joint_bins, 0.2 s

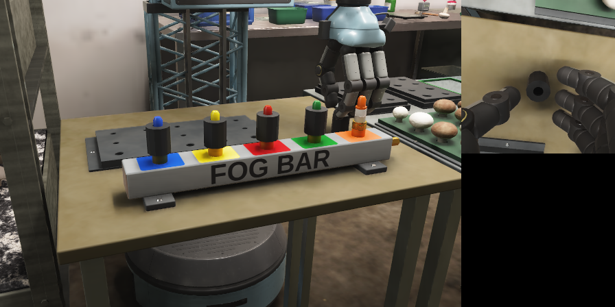R joints -3 42 11 110 -15 29 16, 670 127 63, 0 0 -100, 99 15 0, 42, tips 0 -34 176, 30 30 178, 0 31 178, -30 31 178. Torso joints 602. Camera 1384 -299 293, -89 25 -39, 27 96 0

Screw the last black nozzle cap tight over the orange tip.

127 133 126 127 127 124 129 69 128 128 128 128 128 128 128 128 128 128 128 128 128
